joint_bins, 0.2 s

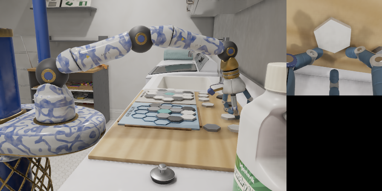R joints -16 63 -4 41 4 61 -61, 745 174 34, 26 6 -96, 26 96 13, 46, tips 0 -31 147, 27 16 147, -27 15 146. Torso joints 586. Base. Camera 526 -784 328, -16 96 -24, 99 17 0

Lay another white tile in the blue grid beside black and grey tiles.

127 112 128 159 128 113 127 83 128 128 128 128 128 128 128 128 128 128 128 128 128
